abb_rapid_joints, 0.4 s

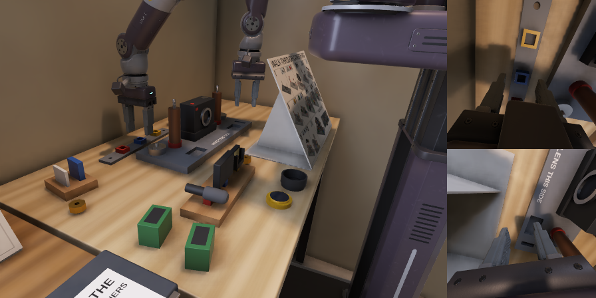R joints -18 20 63 91 -2 7 86, 331 -103 119, 0 0 -100, 92 40 0, 42. L joints -10 85 8 43 0 45 -81, 582 101 51, -1 0 -100, -100 2 1, 54. Torso joints 825. Base. Camera 86 725 331, 32 -86 -40, -93 -37 5
T_ROB_R: MoveAbsJ [-17.9,19.8,62.7,90.7,-1.6,6.5,85.9], vmax, fine, tool0;
T_ROB_R: g_MoveTo 41.7;
T_ROB_L: MoveAbsJ [-9.7,84.8,7.9,42.7,-0.2,45.0,-81.2], vmax, fine, tool0;
T_ROB_L: g_MoveTo 54.1;
Set_torso [825.5];
Set_base [0.0,0.0,0.0];

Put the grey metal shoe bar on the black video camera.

T_ROB_L: MoveAbsJ [-9.3,93.6,5.2,35.7,0.2,45.6,-82.0], vmax, fine, tool0;
Set_base [0.1,-0.1,0.0];
